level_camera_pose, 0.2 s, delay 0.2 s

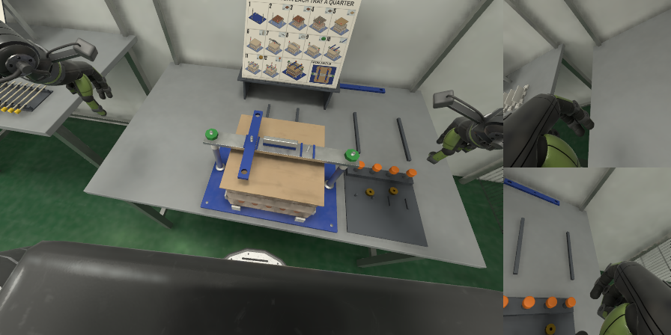R 462 409 291, 0 100 1, 67 -1 74, 26, tips 17 18 106, 16 76 108, 6 44 74, -10 40 66, -21 39 60. L -389 358 410, 0 100 0, 24 0 -97, 51, tips 15 -14 124, 24 -80 125, 6 -80 125, -10 -40 66, -21 -39 60. Base. Camera 1409, 0 86 51, 100 0 0
R616602323500600501567499574026t500500500i500500500m500500500r500500500l500500500 L403589352500600500524500403051t500500500i500500500m500500500r500500500l500500500 B500500500

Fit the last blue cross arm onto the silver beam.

R615602322501600501567499574026t499499500i500501500 L402590352500600500524500403051l500500499 B505488510
